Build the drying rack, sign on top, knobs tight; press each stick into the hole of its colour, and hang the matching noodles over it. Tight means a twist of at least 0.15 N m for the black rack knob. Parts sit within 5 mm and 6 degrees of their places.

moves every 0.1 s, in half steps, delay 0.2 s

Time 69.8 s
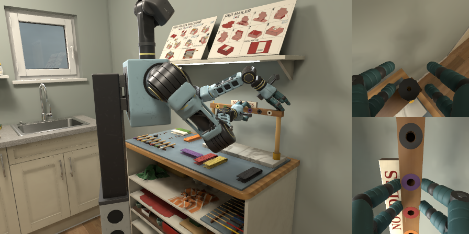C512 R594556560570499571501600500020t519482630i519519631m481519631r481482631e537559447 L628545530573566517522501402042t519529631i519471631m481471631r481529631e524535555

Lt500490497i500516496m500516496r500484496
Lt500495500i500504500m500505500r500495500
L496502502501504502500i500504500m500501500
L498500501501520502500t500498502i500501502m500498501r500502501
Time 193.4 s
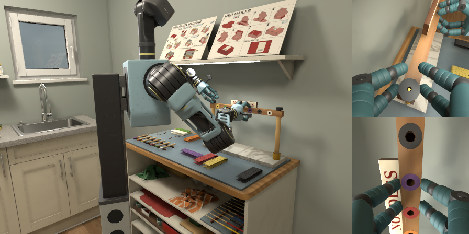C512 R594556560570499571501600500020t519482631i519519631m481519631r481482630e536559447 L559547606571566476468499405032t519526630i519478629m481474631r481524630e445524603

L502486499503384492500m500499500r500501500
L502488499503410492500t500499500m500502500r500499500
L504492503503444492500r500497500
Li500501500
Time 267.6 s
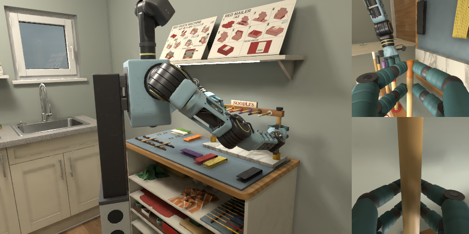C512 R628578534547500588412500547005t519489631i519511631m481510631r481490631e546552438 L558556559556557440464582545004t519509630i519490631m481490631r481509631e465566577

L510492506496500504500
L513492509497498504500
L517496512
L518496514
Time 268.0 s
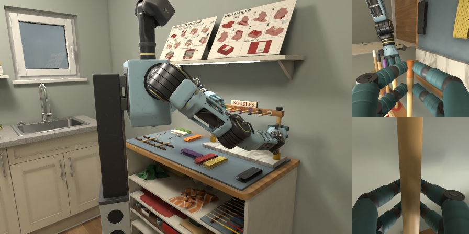C512 R628578534548500588412500548005t519489631i519511631m481510631r481490631e546552438 L560555560555557439462582543004t519509630i519490631m481490631r481509631e467565578

L518498514498500501500
L516496514
L517494516497500504500t500484492r500472482
L519492515496500506500
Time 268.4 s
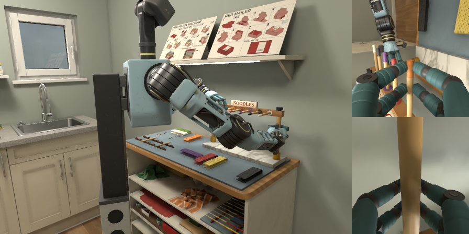C512 R628578534548500588412500548005t519489631i519511631m481510631r481490631e546552438 L563555563554557438462582542004t519509630i519490631m481490631r481509631e470564580

L518494514496498506500
L515496513497498504500
Rr500502499 L515498513
Rt500501500 L515498513
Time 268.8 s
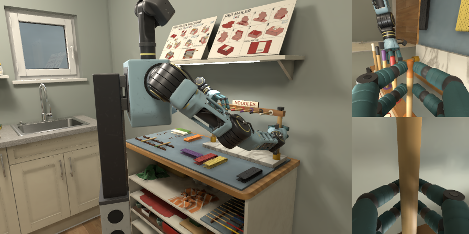C512 R628578534547500588412500547005t519489631i519511631m481510631r481488632e546552439 L566554566553557437459582540004t519509630i519490631m481489631r481509631e474562581

Rr500503499 L515500513
Rr500504499
Rr500505499 L502502504502500499500
Rt500503499r500506498 L494502496503498496500
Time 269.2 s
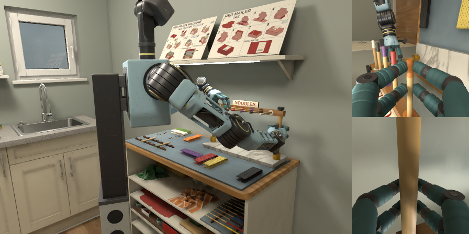C512 R628577533547500588412500547006t519488632i519511631m481511631r481486632e546552439 L568554567552557437459582540004t519509630i519490631m481490631r481509631e476561582

Rr500507498 L487504491504498496500
L481504485504500494500
L481502485
hold
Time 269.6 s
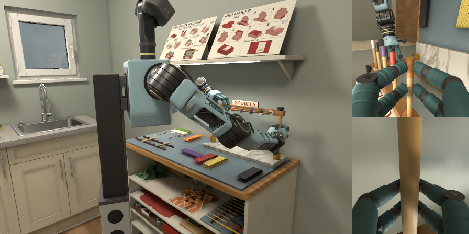C512 R628578534547500588412500547004t519490631i519511631m481510631r481490631e546552439 L567555566554557438460582541004t519510630i519490631m481489631r481509631e473562581

Rt500499500r500499500 L493498495502500499500
Rr500497501
hold
L499498498500500500500t500488494i500522488m500522488r500478488
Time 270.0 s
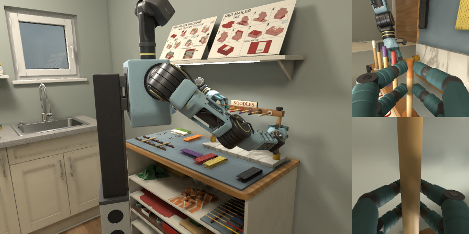C512 R628578534548500588412500548004t519490631i519511631m481510631r481492631e546552438 L565555565554557439461582542004t519509630i519490631m481490631r481509631e472563581

Lt500496499i500508497m500508497r500492497
Lt500501500i500499500m500499500r500501500
Lt500503500i500497500m500497500r500503500
Lt500505500i500495500m500495500r500505500
Lt500509499i500491499m500492499r500510499
Lt500507500i500493499r500508499
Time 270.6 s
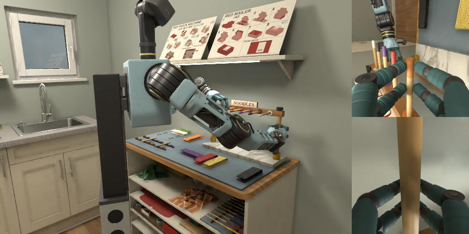C512 R628578534547500588412500547005t519490631i519511631m481510631r481490631e546552438 L565555565554557439461582542010t519513631i519487631m481486631r481512631e472563581

Li500496500m500496500r500505500
L495498498
L486492507502500499500
L472486520507502496500
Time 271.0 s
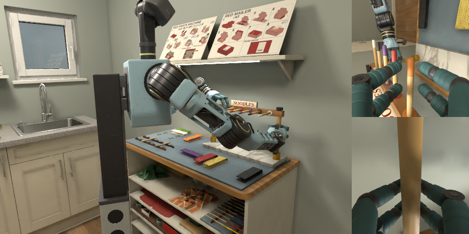C512 R628578534547500588412500547005t519490631i519511631m481510631r481490631e546552438 L565555565554557439461582542023t519520631i519480631m481480631r481520631e472563581

L447488537518504491500
L422498550531506487500
L399514561547508483500e411502499
L382528567558508482500e394506483
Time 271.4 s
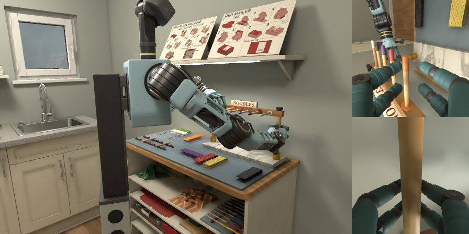C512 R628578534547500588412500547005t519490631i519511631m481510631r481490631e546552438 L558554571556560443465579550023t519520631i519480631m481480631r481520631e465562583

L373538572563506487500e387508469
L371546573561504492500e386506454
L370552571555498499500e393506441
L372558570548494507500e399502431
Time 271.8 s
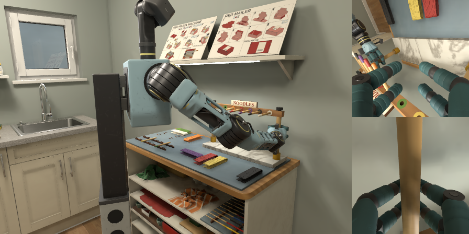C512 R628578534547500588412500547005t519490631i519511631m481510631r481490631e546552438 L537560584561571464474560576023t519520631i519481631m481480631r481520631e446564577

L371564564544488516500
L372572557537486524500
L372580543532486533500
L374586533525486541500
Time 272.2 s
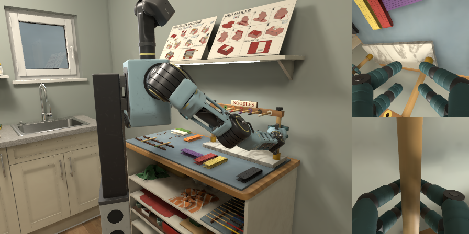C512 R628578534547500588412500547005t519490631i519511631m481510631r481490631e546552439 L515571596557581488467536587023t519520631i519481631m481480631r481520631e429564564

L374592520517484547500
L377596507510480551500
L381600494501476553500
L387600484495474554500
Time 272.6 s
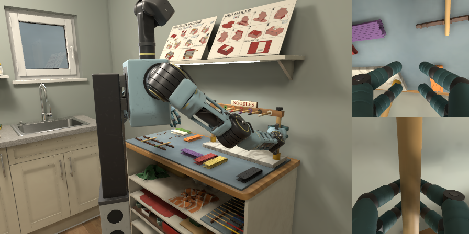C512 R628578534547500588412500547005t519490631i519511631m481510631r481490631e546552439 L493587601535594502452516586023t519520631i519481631m481480631r481520631e417559554

L400592478491474549500e479484479
L418576478492478542500e489492487
L447548484494484528500
L473522491
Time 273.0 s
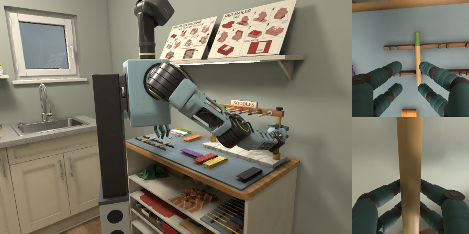C512 R628578534547500588412500547005t519490631i519511631m481510631r481490631e546552439 L475603598506600501437503578023t519520631i519481631m481480631r481520631e412555549

hold
hold
hold
hold
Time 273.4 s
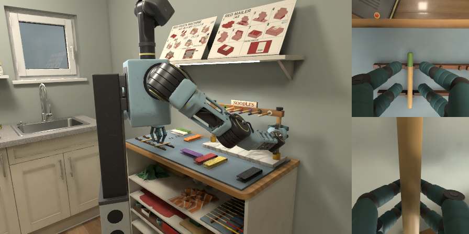C512 R628578534547500588412500547005t519490631i519511631m481510631r481490631e546552439 L471606597500600500434500575023t519520631i519481631m481480631r481520631e412555549

hold
L501498497
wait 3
L498508496
L498518496
L497528495
L496532496
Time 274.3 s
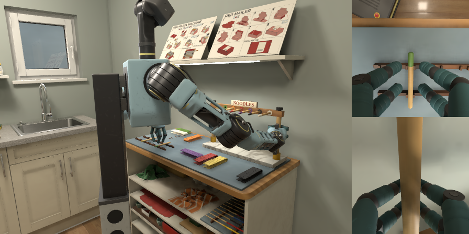C512 R628578534547500588412500547005t519490631i519511631m481510631r481490631e546552439 L471608597500600500434500575023t519520631i519481631m481480631r481520631e412555549

L496530497
L496526497t500496501i500505500m500505500r500494500
L498516496
Lt500495500i500505500m500505500
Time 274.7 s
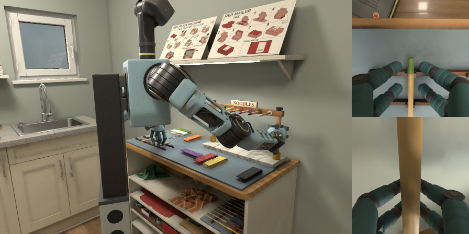C512 R628578534547500588412500547005t519490631i519511631m481510631r481490631e546552439 L471613597500600499434500575022t519519631i519481631m481481631r481519631e412556548

Lt500494500i500506500m500506500r500494500
Lt500494500i500505500m500505500r500494500
Lt500494500i500505500m500505500r500494500
Li500506500m500506500r500499500
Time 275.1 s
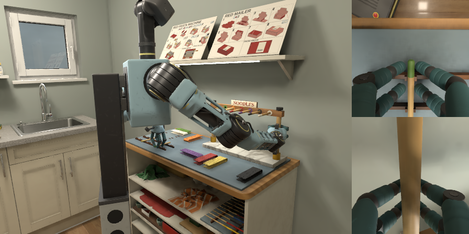C512 R628578534547500588412500547005t519490631i519511631m481510631r481490631e546552439 L471614597500600500434500575009t519513631i519488631m481487631r481512632e412556548

Lt500495498i500507497m500507497r500493497
L499500498t500489494i500518491m500517491r500482491
Lt500482490i500526484m500526485r500472484
L499496498t500481490i500528483m500527484r500471483
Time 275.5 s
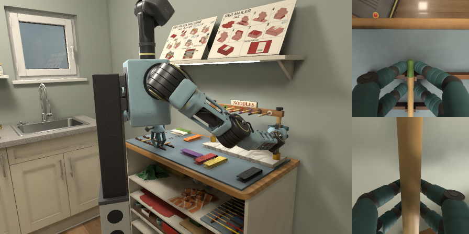C512 R628578534547500588412500547005t519490631i519511631m481510631r481490631e546552439 L471614597500600500434500575005t519511631i519489631m481490631r481511632e412556548

L499482498
L503468496501502497500
L513454496501506488500
L530446492497510477500
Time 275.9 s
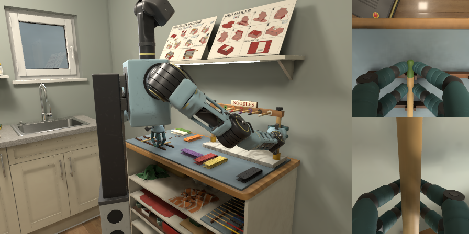C512 R628578534547500588412500547005t519490631i519511631m481510631r481490631e546552439 L471612597500600500434501575003t519510631i519490631m481490631r481510631e412555548

L551444486496516460500
L569442482492520448500
L584438476490526440500e517522480
L592430475487528437500e527530491
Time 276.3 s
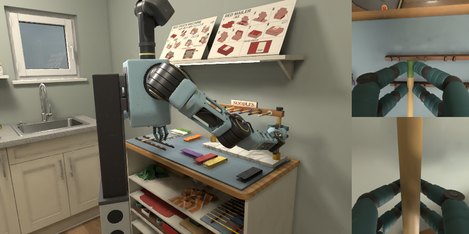C512 R628578534547500588412500547005t519490631i519511631m481510631r481490631e546552439 L480603595520598497442515580003t519510631i519490631m481490631r481510631e412556546

L599420469483528439500
L601412466482526444500
L603406460480524454500
L603402456476522465500
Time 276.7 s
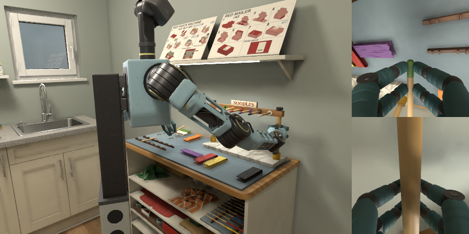C512 R628578534548500588412500548005t519490631i519511631m481510631r481490631e546552439 L497589590551584483466539586003t519510631i519490631m481490631r481510631e417561546

L600402450473516477500
L600406446471510490500
L603410442468504503500
L608418438466498512500
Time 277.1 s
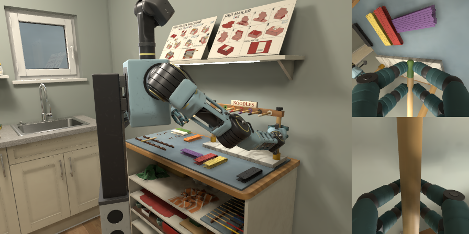C512 R628578534548500588412500548005t519490631i519511631m481510631r481490631e546552439 L516572582561571465482555581003t519510631i519490631m481490631r481510631e427565559

L609430435464490522500
L609442435464484531500
L600458449468480534500e608472583
L588472466473482531500
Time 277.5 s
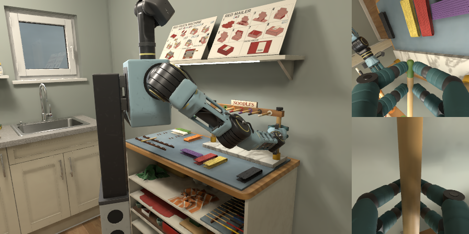C512 R628578534548500588412500548005t519490631i519511631m481510631r481490631e546552439 L535560571555569453472568567003t519510631i519490631m481490631r481510631e443563577

L567484487483486520500
L547490501490492512500
L526496507
hold
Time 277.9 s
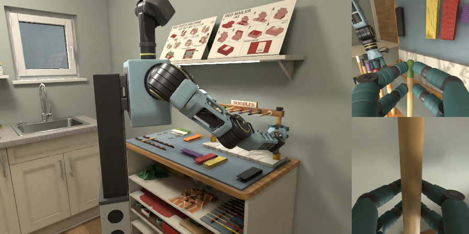C512 R628578534548500588412500548005t519490631i519511631m481510631r481490631e546552438 L548556568548571448456571556003t519510631i519490631m481490631r481510631e457558586

hold
hold
L498498496
hold
hold
